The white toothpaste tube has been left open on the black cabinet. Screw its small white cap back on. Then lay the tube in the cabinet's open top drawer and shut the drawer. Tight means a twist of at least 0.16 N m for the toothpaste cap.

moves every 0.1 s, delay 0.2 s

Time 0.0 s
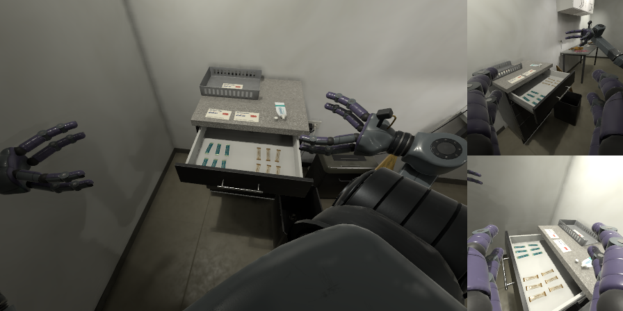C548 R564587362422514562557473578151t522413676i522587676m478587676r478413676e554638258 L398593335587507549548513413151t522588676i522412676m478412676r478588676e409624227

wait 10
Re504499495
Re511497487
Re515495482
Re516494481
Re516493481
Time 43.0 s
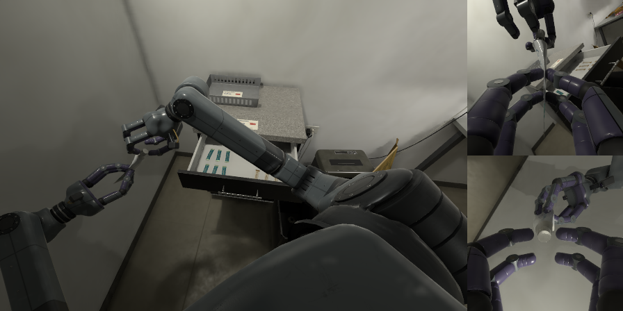C548 R425611357426567489457440433030t522475656i522525656m478524656r478475656e562616326 L412629347568501573560557444000t522507676i522489676m478491675r478508675e434637213

R499497490538466506500e512487509
R500498490539467506500
R502500490539467506500
R502500493528476504500
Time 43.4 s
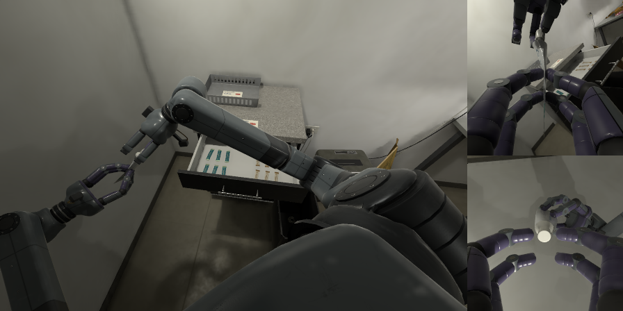C548 R424609352426566489506491401030t522475656i522525656m478524656r478475656e568610330 L412630347568501573560557444000t522507676i522489676m478491675r478508675e433637212

R501500497511490502500
hold
R500500500500500500500
Rm500499500r500501500
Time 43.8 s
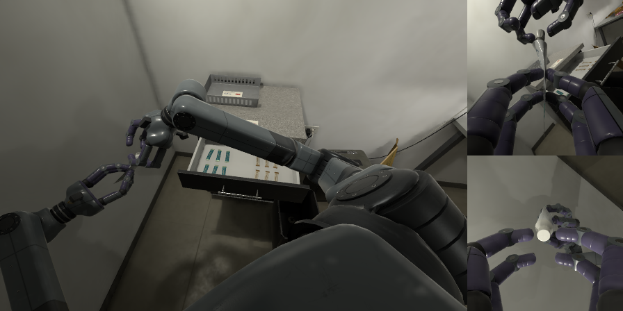C548 R425609350425566490534525409030t522475656i522525656m478524656r478475656e571608331 L412629347568501573560557444000t522507676i522489676m478491675r478508675e433637212

Rt500505500i500495500m500495500r500505500
R501499501
Rm500495500r500505500
Rt500503500i500495500m500495499r500505499
Ri500495501m500495500r500505500
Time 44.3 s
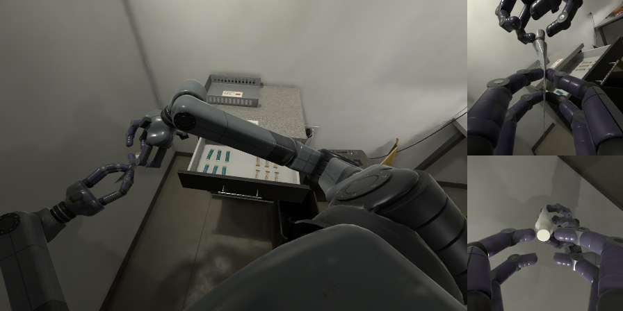C548 R425609350425566490533525409022t522480656i522521656m478520656r478479656e571608332 L412630347568501573560557444000t522507676i522489676m478491675r478508675e433637213

Rt500503500i500495500m500495500r500505500
Rt500503500i500495500m500495500r500505500
Rt500499500i500500499m500495500r500505500
Rt500498500m500495500r500505500
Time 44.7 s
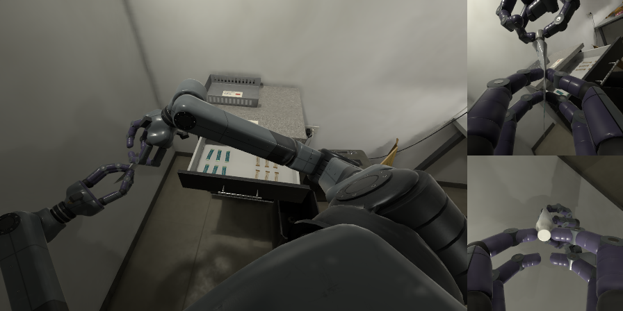C548 R425609350425566490533525409016t522482656i522517656m478515656r478485656e571608332 L412630347568501573560557444000t522507676i522489676m478491675r478508675e433637213

R500500500m500495500r500505500
Rm500495500r500505500
Rt500502499i500499499m500499499r500501499
R500499503489509499500t500508497i500491496m500493495r500507495
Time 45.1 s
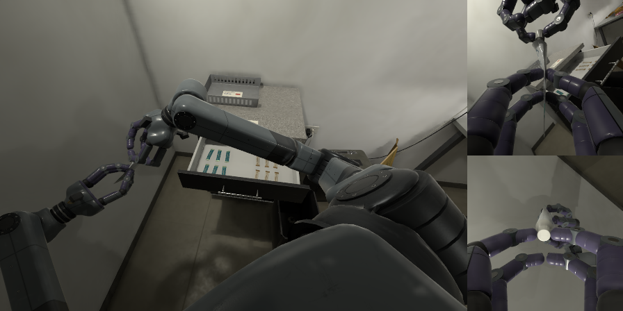C548 R425609350425566490533525409018t522480656i522517656m478509656r478491656e571608332 L412630347568501573560557444000t522507676i522489676m478491675r478508675e434637212

R499499507473523497500t500513494i500483491m500485490r500515490
R498500509464532495500t500514492i500479488m500482487r500518487e486515491
R499501510461535494500r500517489e484516490
R501503510460536494500t500513492i500479488m500482488r500518488e486515489
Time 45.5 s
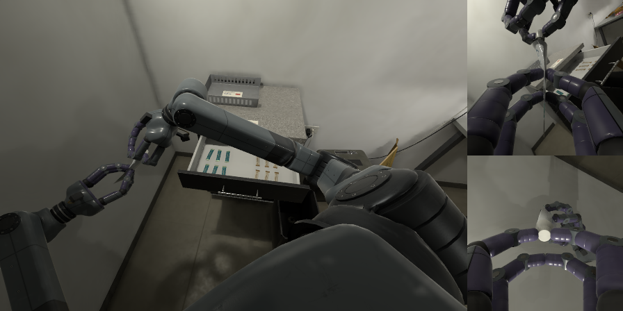C548 R425609352425565490511497401013t522484655i522516655m478507654r478493654e567611329 L412629347568501573560557444000t522507676i522489676m478491675r478508675e433637212

R503504509460536494500t500513493e488515488
R504505508460536494500e489515486
R505507507460536494500e489515485
R506507504460536494500e490515483
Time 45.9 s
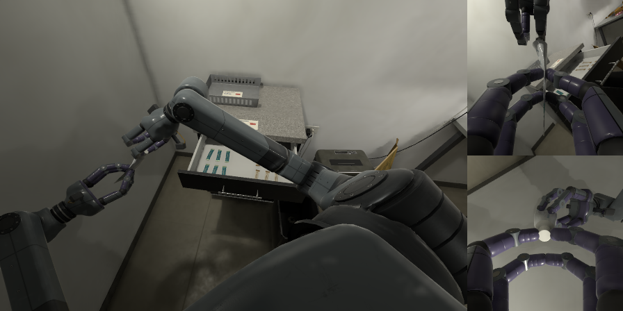C548 R425610357425566490458442430012t522484655i522516655m478507654r478493654e562618324 L412629347568501573560557444000t522507676i522489676m478491675r478508675e433637213

R506508502460536494500e489516481
R505508500461535494500e488516479
R504510497460535494500
R503511495460536494500
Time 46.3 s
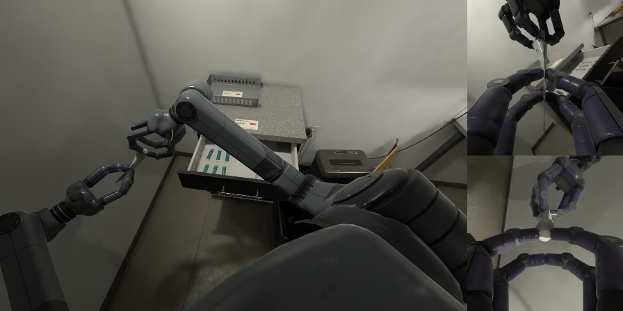C548 R428614358425566490434426506012t522484655i522516655m478507654r478493654e557625315 L412629347568501573560557444000t522507676i522489676m478491675r478508675e433637212

R502511493460536494500
R500510491460535494500
R498509489460535493500e475514471
R497507490465531494500
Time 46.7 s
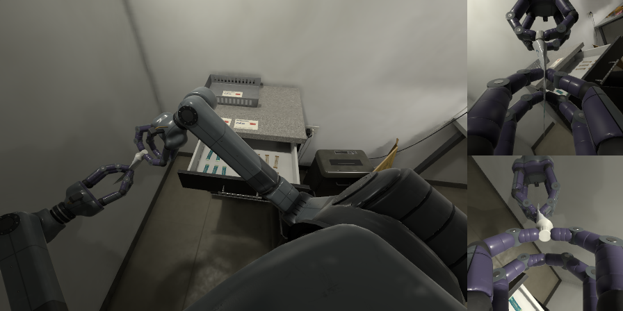C548 R430618356425566490454459578012t522484655i522516655m478507654r478493654e550632303 L411630346568501574560556444000t522507676i522489676m478491675r478508675e433637212

R496506492473524495500
R496505494479519496500
R496505495481517496500
R496505494482516496500
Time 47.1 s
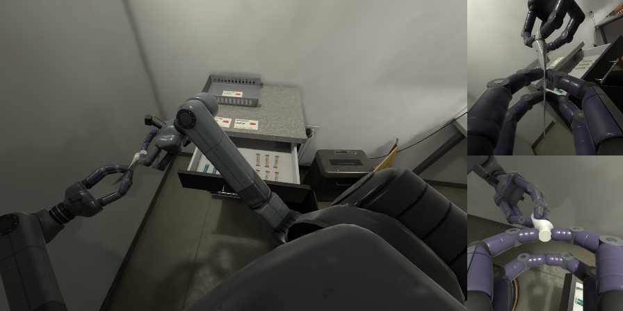C548 R430619353425565490492506599012t522485655i522516655m478507654r478493654e541636293 L411630346567502574561556444000t522507676i522489676m478491675r478508675e433637212

R495504494482516496500
R494504494481516496500
R494504494481517496500
R495504495485513497500
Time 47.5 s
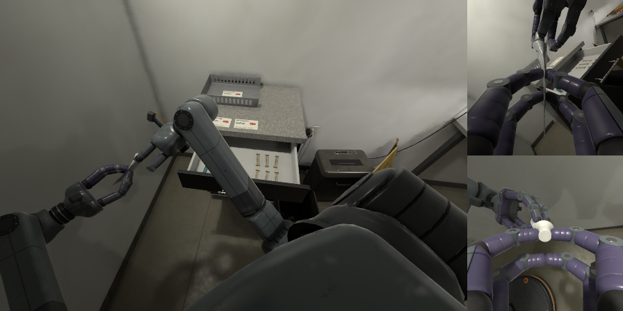C548 R429619351425565490518535592012t522484654i522516655m478507654r478493654e534637287 L411631346567502574561556444000t522507676i522489676m478491675r478508675e433637212

R496504496493506498500 Lt501478488i500535479m500529484
R496504498498501498500
hold
hold
